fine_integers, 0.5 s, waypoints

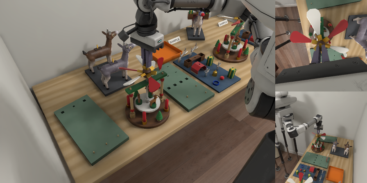R 611 153 262, 0 0 -100, 90 43 0, 6. Base. Camera 43 370 679, 71 -22 -67, -33 -94 -4
61103,15287,26158,16800,26544,-66,591,0,0,0

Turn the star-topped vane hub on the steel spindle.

61052,15660,26070,14247,27531,-861,708,3,12,-2
